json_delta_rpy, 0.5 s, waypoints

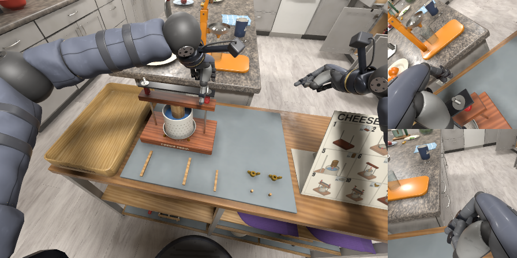R 598 -321 269, 36 59 -72, 85 -52 0, 0, tips 21 44 80, 17 47 124, 6 43 75, -10 40 66, -22 39 60. L 557 -21 274, -1 -8 -100, -97 26 -1, 96, tips 15 13 123, 24 -106 124, 6 -106 125, -10 -40 66, -22 -39 60. Base. Head 2 51. Camera 127 3 598, 63 2 -77, 4 -100 0

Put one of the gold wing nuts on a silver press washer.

{"right": {"position": {"x": -0.1, "y": 0.0, "z": 0.1}, "thumb": {"thumb_x": 0.0, "thumb_y": 0.1, "thumb_z": -0.3}, "index": {"index_x": -0.4, "index_y": 1.4, "index_z": 0.5}, "middle": {"middle_x": 0.0, "middle_y": 0.0, "middle_z": -0.1}, "ring": {"ring_x": 0.0, "ring_y": 0.0, "ring_z": -0.1}, "little": {"little_x": 0.0, "little_y": 0.0, "little_z": -0.1}}, "left": {"position": {"x": -33.3, "y": -69.1, "z": -8.3}, "rotation": {"roll": 1.4, "pitch": 0.1, "yaw": 1.5}, "grip": 0.62, "thumb": {"thumb_x": 0.2, "thumb_y": -23.3, "thumb_z": 1.4}, "index": {"index_x": -0.1, "index_y": 27.9, "index_z": 1.2}, "middle": {"middle_x": -0.1, "middle_y": 22.2, "middle_z": 0.0}, "ring": {"ring_x": -0.1, "ring_y": 0.0, "ring_z": -0.1}, "little": {"little_x": 0.5, "little_y": -0.5, "little_z": -0.3}}, "head": {"pan": 0.1, "tilt": 0.0}}
